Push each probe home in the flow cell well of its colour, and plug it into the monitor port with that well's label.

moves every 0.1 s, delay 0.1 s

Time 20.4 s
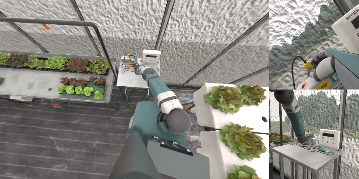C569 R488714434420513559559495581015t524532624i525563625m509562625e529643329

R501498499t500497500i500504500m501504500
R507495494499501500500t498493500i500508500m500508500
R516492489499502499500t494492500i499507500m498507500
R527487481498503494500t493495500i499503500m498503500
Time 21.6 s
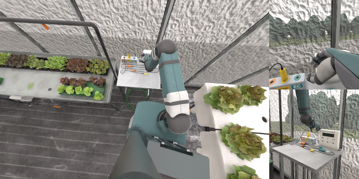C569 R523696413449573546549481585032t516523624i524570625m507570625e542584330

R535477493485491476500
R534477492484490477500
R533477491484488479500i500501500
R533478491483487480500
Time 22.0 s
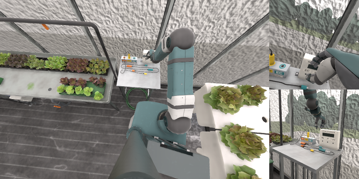C569 R537688409471593524533486593032t516523624i524570625m507571625e548571324

R532478491483486482500
R528481491485487485500
R523485492488488489500
R517490494491491492500
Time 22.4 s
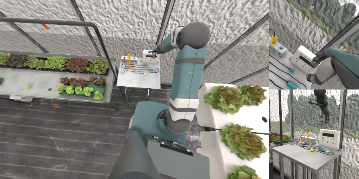C569 R551679404493600498512503599033t516523624i524571625m507571625e553562317

R512493495493494495500
R506496498
R502499500499499499500
hold
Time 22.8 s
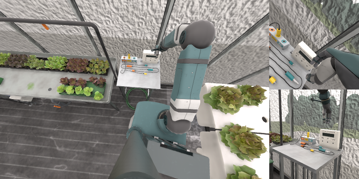C569 R555677402500599490504510599033t516523624i524571625m507571625e555560316

hold
hold
R500503499e500504499
R500509500e500510499
R500515500e500516499
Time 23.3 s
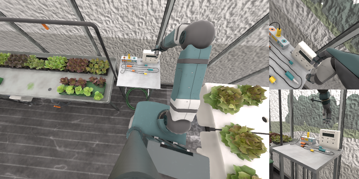C569 R555677402500599490504510599033t516523624i524571625m507571625e555560316

R500520500e500520500
R500525500e500523502
R500524500e500523502
R500523500e500522501
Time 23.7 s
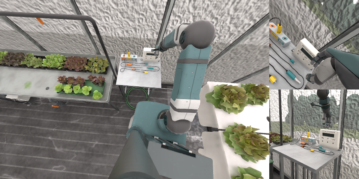C569 R555678402500599489504511599033t516523624i524571625m507571625e555562316

R500521500e500521500
R500520500e500521500
R500520500e500521500
R500520500e500521500
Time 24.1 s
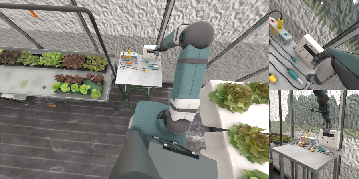C569 R555678402500599490504510599033t516523624i524571625m507571625e555561316

R500520500e500520500
R500519500e500519500
R500520500e500520500
R500520500e500520500
